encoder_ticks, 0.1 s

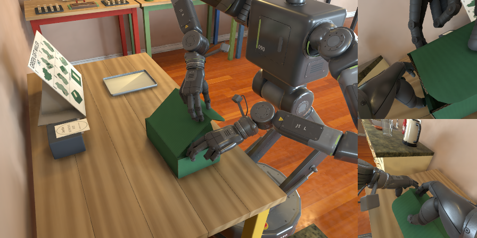R joints 122 15 -127 113 65 -19 89, 396 90 963, -19 28 -94, 78 62 3, 62, tips 16 10 125, 23 87 125, 6 87 125, -10 42 59, -22 41 53. L joints 36 59 -62 131 3 -59 86, 437 170 857, 33 -26 -91, -94 -5 -32, 75, tips 15 -4 124, 26 -98 124, 6 -90 125, -10 -41 64, -22 -39 59. Torso joints 279. Base. Camera 783 714 1463, -35 -73 -59, -90 43 -1
3440,2215,606,3331,2783,1827,3056,62,16,10,125,23,87,125,6,87,125,-10,42,59,-22,41,53,2457,2717,1344,3536,2086,1372,3023,75,15,-4,124,26,-98,124,6,-90,125,-10,-41,64,-22,-39,59,279,0,0,2048

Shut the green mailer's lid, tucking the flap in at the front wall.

3290,2315,717,3397,2482,1705,3163,56,15,11,124,23,83,125,6,84,124,-10,42,58,-21,41,54,2464,2712,1339,3525,2110,1366,3012,71,15,-4,124,23,-89,125,6,-89,125,-10,-41,64,-21,-39,59,279,0,0,2048
